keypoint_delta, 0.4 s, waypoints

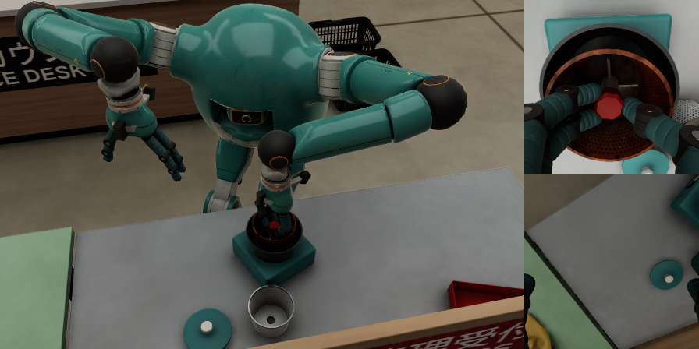R -230 666 632, 0 100 0, 96 0 -27, 126, tips 0 -75 146, 12 74 147, -12 74 147. L 28 847 614, 0 100 0, 51 0 -86, 14, tips 0 16 145, 12 -16 146, -12 -14 146. Base. Camera 1696, 0 74 67, 100 0 0

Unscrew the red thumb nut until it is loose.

R500500500 L501498501503500522499500474t500480491i500516494m500514494 B500500500
